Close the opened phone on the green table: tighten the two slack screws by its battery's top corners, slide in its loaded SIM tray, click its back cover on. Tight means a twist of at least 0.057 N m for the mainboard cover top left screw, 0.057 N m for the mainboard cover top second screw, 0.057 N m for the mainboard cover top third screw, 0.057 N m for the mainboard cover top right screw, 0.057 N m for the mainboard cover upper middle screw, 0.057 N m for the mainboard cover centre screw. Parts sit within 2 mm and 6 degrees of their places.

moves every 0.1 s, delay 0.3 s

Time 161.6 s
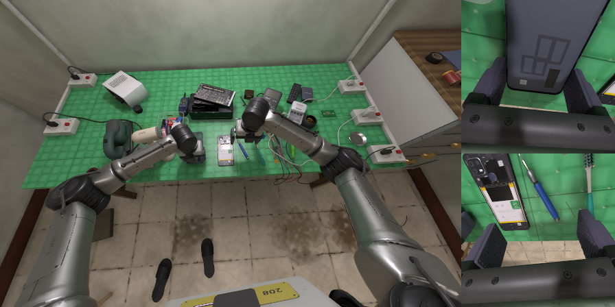C566 R513646326481598499598519507094e591619287 L459665316502600500600498509076e396611263

R487482480497499538500 L534473480504499462500
R488481481496499538500 L535472479504499460500e486521469
R490481481496499538500 L535470479504500459500
R490481482497500536500 L534468480504500459500
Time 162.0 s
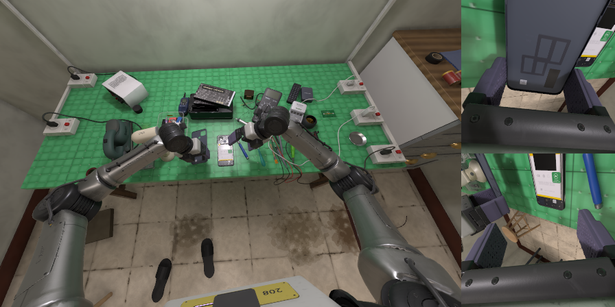C566 R508639318434575494575566506094e600629274 L468653311535594503593465508076e390613256

R492483483497500533500 L533469480504500459500
R495487487498500526500 L532470481504500460500
R497491492499500518500 L528471483503500463500
L520478488502499473500
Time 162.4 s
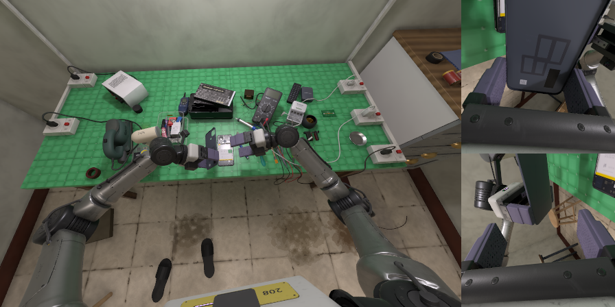C566 R503630310404528491528596502094e601642257 L483640302582557508557418505076e386624243

R499499500500500503500 L513486493502499482500
L507493497501500490500
L503498498500500496500
hold
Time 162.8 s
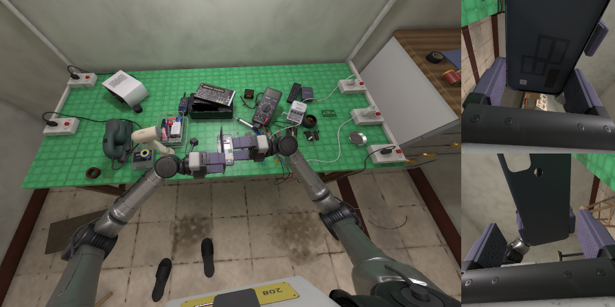C566 R502626306400501490501600500094e595649249 L495628295599509510509400501076e394639231

hold
hold
R497500499499500500494
R493500499
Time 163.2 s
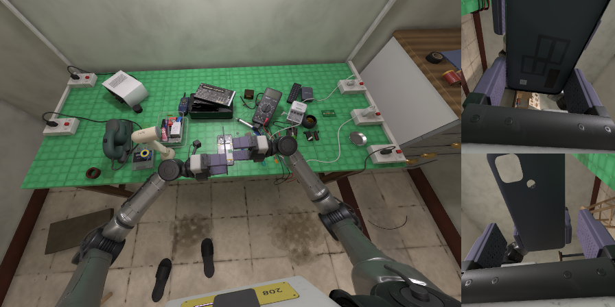C566 R502626306400500491500600501094e595650248 L496626294599500510500400500076e398642229

R489500499
R487500499
R488500498
R491500498500499499500
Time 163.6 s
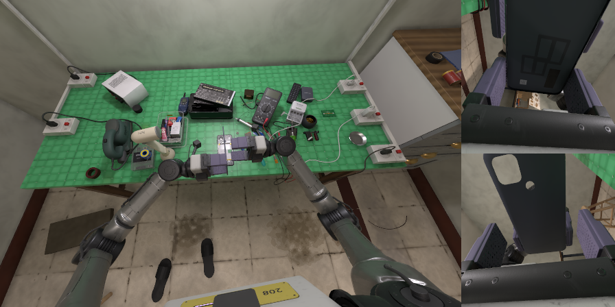C566 R500626306400500491500600500094e594650248 L497626294599500510500400500076e398642229

R494500499
R496500500500500500500
hold
hold
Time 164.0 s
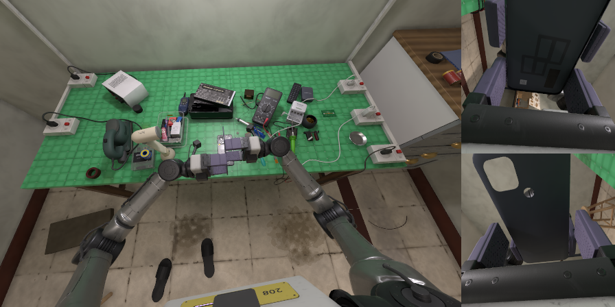C566 R495626305401501490501600500088e591650250 L497626294599500510500400500076e398642229

R500500500500500500460
R500500500500500500460
R500500500500500500460
hold
R500500500500500500460
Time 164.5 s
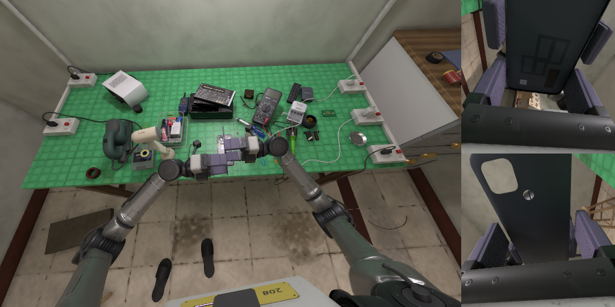C566 R494626305401500490500600500088e590650250 L497626294599500510500400500076e398642229

R500500500500500500490
R500500500500500500490
R500500500500500500490
hold
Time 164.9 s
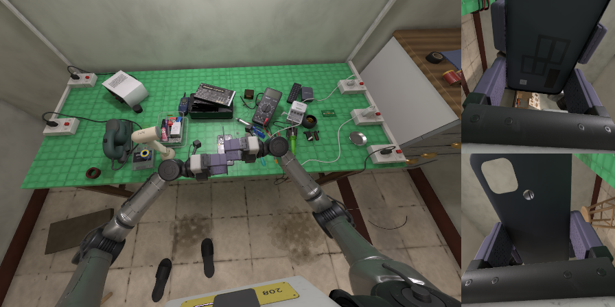C566 R494626305401500490500600500075e590651250 L497626294599500510500400500076e398642229

hold
hold
hold
hold
L500500500500500500512
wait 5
R500502502500500497500 L496499500500500500506
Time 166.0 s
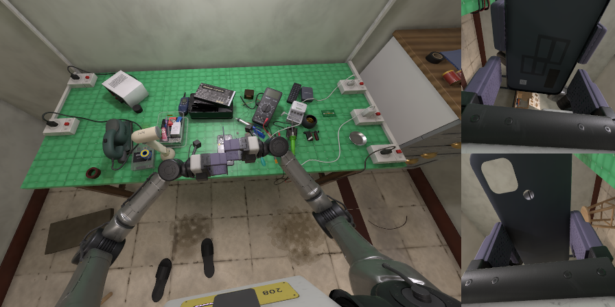C566 R494626305401500490500600500075e590651250 L497626294599500510500400500088e398642229

R499507505501500491500 L490498499
R497515508502500482500 L479496498
R497523512502500472500 L468493497
R497528515503501466500 L461492496
R498530518504501462500 L459492496
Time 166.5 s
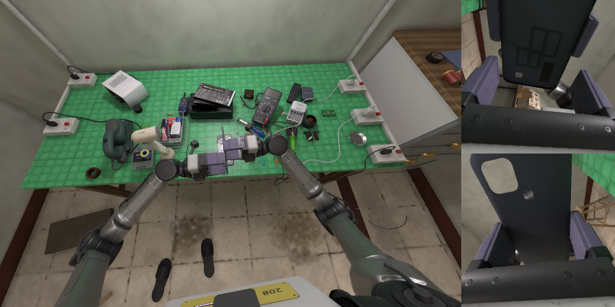C566 R494629307401510490510600501075e591649252 L493626293599500510500400500094e397642228

R499531518504501460500 L465493496
R500531519503501460500 L475495498
R501530518503501460500 L486497499
R502528518504501460500
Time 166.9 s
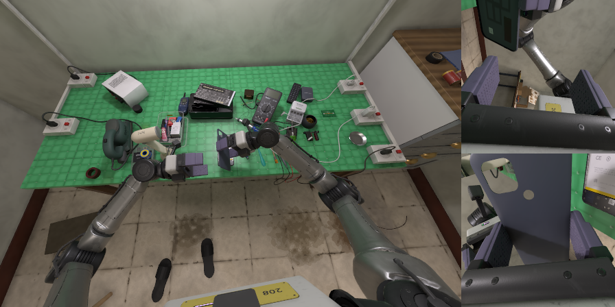C566 R493641313419559492559581505075e594638268 L477622292599500510500400500094e388638221

R502526517504501463500
R501525515503501467500 L500500500
R501522511502500474500
R500519506501500484500
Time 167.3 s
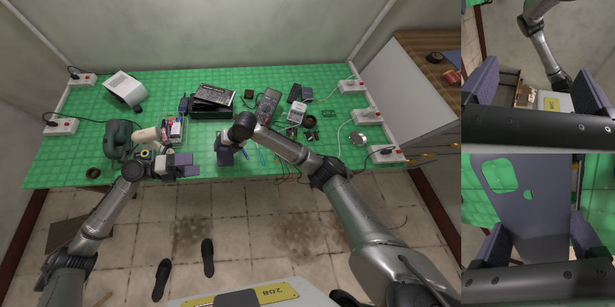C566 R493654321467594497594533506075e582627284 L472621291599500510500400500094e384636218

R501515502501500492500
R501511500
R500506500
hold
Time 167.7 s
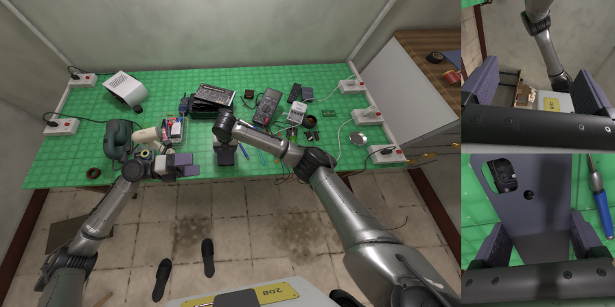C566 R493664326499600500600501506075e568622290 L471621291600500510500400500094e384636218

hold
hold
hold
R501502500
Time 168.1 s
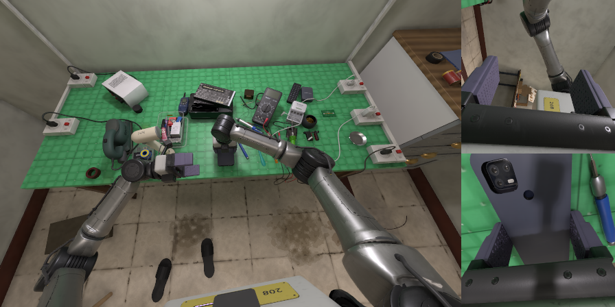C566 R494666326501600501600499506075e567622290 L472621291600500510500400500094e384636218

R501504500
R500504499
R500502499
R500502500
R500502500
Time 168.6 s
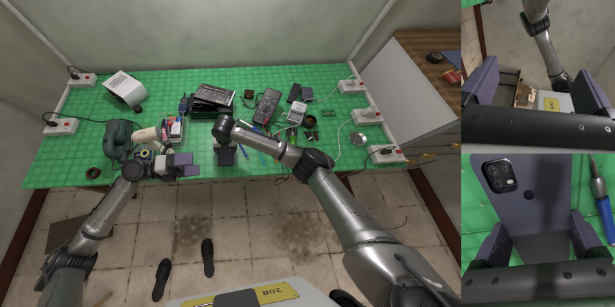C566 R494667326500600500600500506075e567623290 L472621291600500510500400500094e384636218

R500502499
R500503499500500500500
hold
hold
